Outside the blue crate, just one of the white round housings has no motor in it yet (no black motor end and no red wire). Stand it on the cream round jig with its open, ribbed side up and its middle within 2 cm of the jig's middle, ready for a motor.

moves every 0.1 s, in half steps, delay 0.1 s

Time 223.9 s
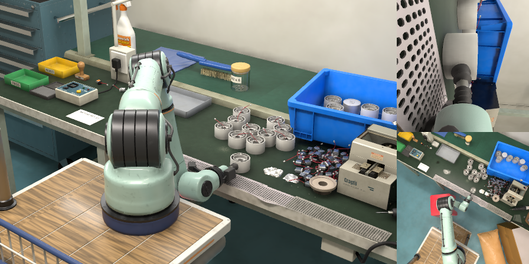C527 R528750680560510579490403521000e468658647

hold
R502496500
R500484498e506486501
R502470498
R507456495
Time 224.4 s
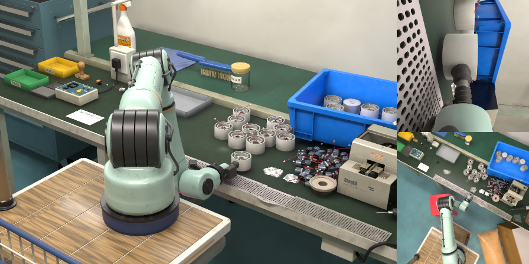C527 R529747681560510579490403521000e468654647

R513448492
R509464493
hold
hold
hold
R518488487
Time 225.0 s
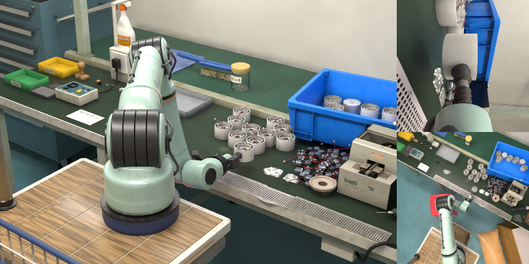C527 R531740680560510579490403521000e468648646

R541478474
R562478463
R575480457502500498500
R580484453
R580488451e560510496
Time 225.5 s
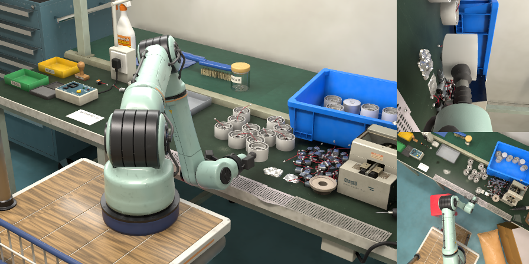C527 R546736671560510579489403520000e478648646

R582492450
R582496452502500500500
R582500450
R582500450
R580502453
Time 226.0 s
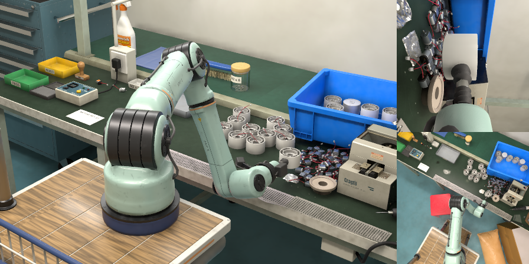C527 R569735658560509579489403519000e495654643

R577504455
R563508461
R546510469502500498500
R524506483
R507500495500500500500
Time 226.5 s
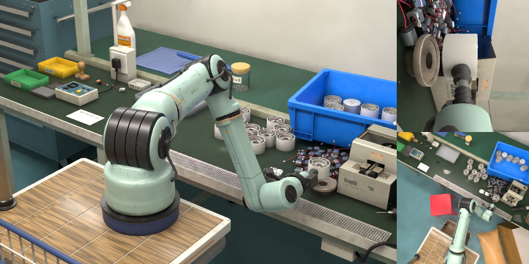C527 R586738647561508579488403519000e507660639

hold
hold
R504510501
R509524505
R508528503
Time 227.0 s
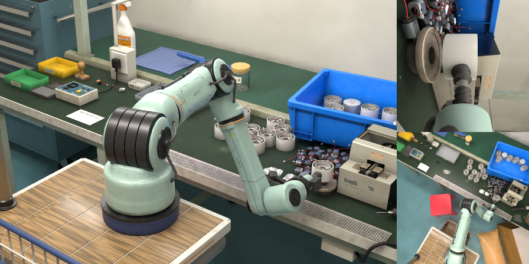C527 R587740648560508579488403519000e508663638

R504522499
R500514498
R498510498
hold
hold
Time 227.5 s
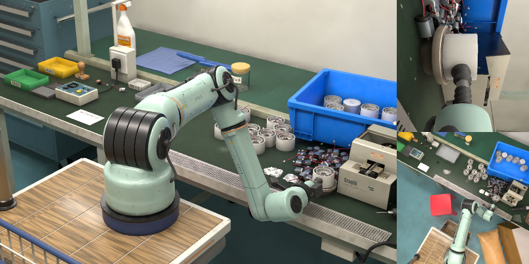C527 R588744648560508579488403519000e509666638

R500504500
hold
R500504500500500500530
hold
hold
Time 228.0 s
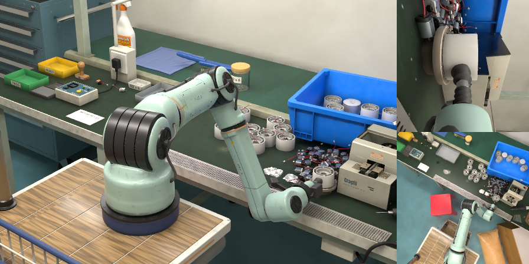C527 R588744648560508579488403519040e509666638

hold
hold
R495496495
R490496489
R483490476
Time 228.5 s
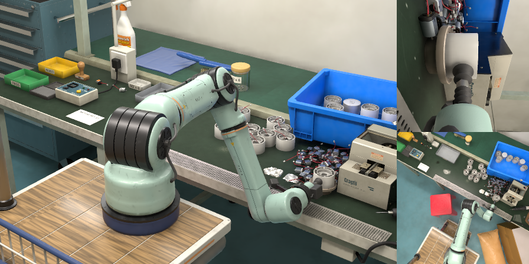C527 R587745647560508579488403519040e509666638

R473482463
R468466458e493476505
R468452456
R475452465
R483458478
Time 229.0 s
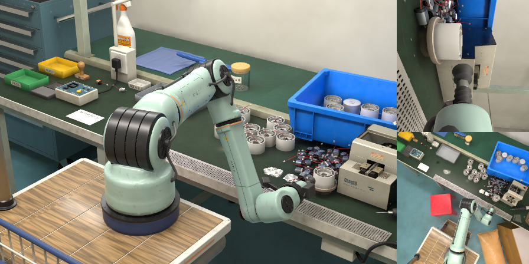C527 R579736637561508579488403519040e506660639

R490472489
R497488496
R500496498
hold
hold
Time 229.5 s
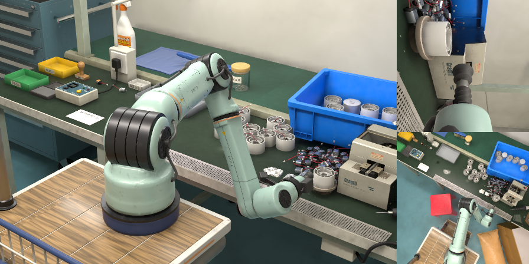C527 R578732636560508579488403519040e505658640

hold
hold
hold
hold
hold
